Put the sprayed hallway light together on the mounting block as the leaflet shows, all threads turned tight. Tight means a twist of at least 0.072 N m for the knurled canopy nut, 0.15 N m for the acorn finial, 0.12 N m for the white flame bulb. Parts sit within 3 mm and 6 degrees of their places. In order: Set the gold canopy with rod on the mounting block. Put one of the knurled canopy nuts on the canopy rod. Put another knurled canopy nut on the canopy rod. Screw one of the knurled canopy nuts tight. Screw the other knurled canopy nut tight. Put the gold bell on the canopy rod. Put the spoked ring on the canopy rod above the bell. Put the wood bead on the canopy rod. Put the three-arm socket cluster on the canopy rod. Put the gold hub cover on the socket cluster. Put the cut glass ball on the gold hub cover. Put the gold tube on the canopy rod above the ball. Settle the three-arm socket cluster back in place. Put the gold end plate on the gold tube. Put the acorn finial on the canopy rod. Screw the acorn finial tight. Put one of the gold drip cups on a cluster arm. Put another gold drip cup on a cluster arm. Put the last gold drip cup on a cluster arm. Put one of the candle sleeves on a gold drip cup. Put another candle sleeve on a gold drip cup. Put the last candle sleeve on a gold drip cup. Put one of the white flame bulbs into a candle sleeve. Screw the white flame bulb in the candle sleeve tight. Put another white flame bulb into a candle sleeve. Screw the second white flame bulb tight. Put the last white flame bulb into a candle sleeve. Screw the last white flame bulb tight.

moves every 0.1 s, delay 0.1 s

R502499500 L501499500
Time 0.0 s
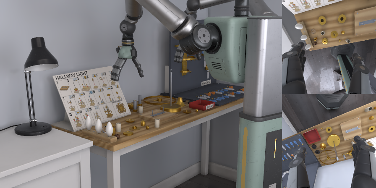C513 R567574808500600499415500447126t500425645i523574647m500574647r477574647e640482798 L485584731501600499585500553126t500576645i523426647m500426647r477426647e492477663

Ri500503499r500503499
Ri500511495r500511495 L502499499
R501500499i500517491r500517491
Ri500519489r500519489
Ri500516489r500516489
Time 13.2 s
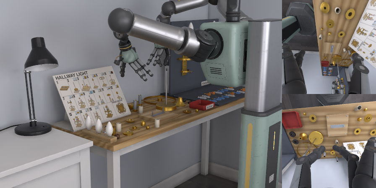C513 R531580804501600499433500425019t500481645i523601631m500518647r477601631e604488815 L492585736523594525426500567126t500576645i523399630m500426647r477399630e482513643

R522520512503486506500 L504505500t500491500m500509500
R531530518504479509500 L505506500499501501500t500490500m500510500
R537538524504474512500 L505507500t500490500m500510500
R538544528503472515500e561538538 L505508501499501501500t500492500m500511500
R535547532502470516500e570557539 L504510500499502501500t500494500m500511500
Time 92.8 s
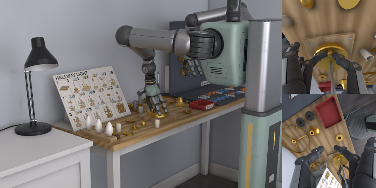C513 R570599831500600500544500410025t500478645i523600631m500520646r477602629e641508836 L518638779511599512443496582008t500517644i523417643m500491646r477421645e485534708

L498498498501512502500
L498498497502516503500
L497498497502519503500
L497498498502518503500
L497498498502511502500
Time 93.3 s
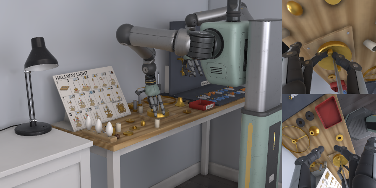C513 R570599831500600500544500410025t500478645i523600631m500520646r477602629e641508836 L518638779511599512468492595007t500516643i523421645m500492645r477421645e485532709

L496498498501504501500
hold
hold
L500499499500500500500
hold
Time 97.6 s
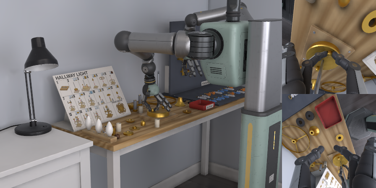C513 R570599831500600500544500410025t500478645i523600631m500520646r477602629e641508836 L517638779511599513405506532009t500516645i523409638m500489646r477408638e483539706

L501499498502520502500i500505503r500507504
L501499499502520503500i500503502r500507504
L501499499502520503500t500478490i500503501r500507504e502493504
L501499499502516502500
L501499499500497500500i500502501
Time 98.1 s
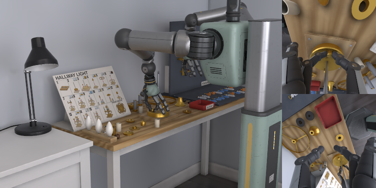C513 R570599831500600500544500410025t500478645i523600631m500520646r477602629e641508836 L517638779511599512423500564009t500516645i523415642m500490646r477419644e484536707

Li500505502
hold
hold
Li500503502r500501500
R500500500500501501500t500498500m500502500 Lt500483493i500502501m500523488
R499508505499504504500t500495500m500506500 Lt500494498i500501500m500508497r500499500
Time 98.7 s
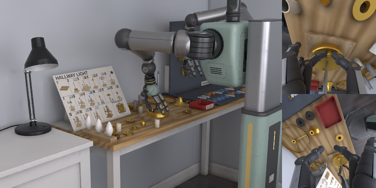C513 R570599831500600500544500410026t500478645i523600631m500521646r477602629e641508836 L517638779510599512418501558009t500516645i523421645m500490646r477421645e484537707

R498517511497509507500t500495500 L501498499t500501500i500499499m500500501r500499500
R496528519495515512500t500496500 Li500498499m500499500
R494536524495519516500 Lt500500499
R494544528496522520500 L500499499t500500499m500499499
R493545529497523522500e536537500 Lt500502499m500498499
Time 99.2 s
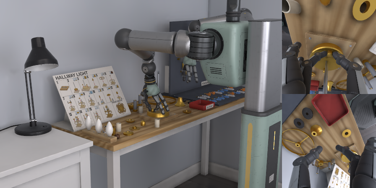C513 R567613840479598495521499402036t500472645i523600631m500526646r477602629e655524839 L517638779511599512419501558014t500519645i523420644m500487647r477420645e484537707

R493541526499521520500e531533498 Lt500507500i500492496m500491500r500493496
R494534522500518517500e522533498 L500496499t500512500i500487493m500488500r500488493
R496524516501513512500e515525498 L499487499t500509500i500486492m500489500r500487492
R498516510502509508500 L499478496t500504500i500487491r500488492
R498508504501505505500 L495474485i500491493m500497500r500491493
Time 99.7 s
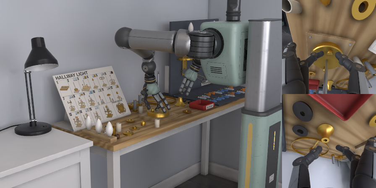C513 R563632853452588505489499401037t500472645i523600631m500526646r477602629e666538838 L517635779511599512419501558035t500528645i523406636m500476646r477408638e483534706

R498502501501503503500 L490475471t500499500r500493494
R499500499 L484486454501499499500i500496496
L478495440i500497497
L476500435i500497497r500493494
L477500435501499500500i500497498e492500431
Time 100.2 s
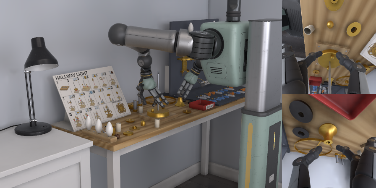C513 R563633854449586508485500401037t500472645i523600631m500526646r477602629e667539838 L509626757511598514418501557036t500528645i523401632m500474646r477403634e475531678

L478500436r500496496e498502430
L477500435i500497497e504504427
L473503434500499499500e511506426
L471506438
L467513442501499500500
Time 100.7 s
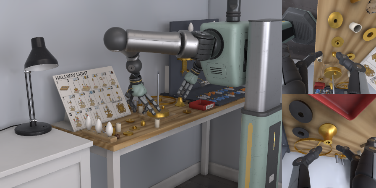C513 R563633854449586508485500401037t500472645i523600631m500526646r477602629e667538838 L496627723512598516417501556036t500528645i523398629m500474646r477398629e479533639

L464519449
L463523462
L465524474500499500500
L474519486
L484513492
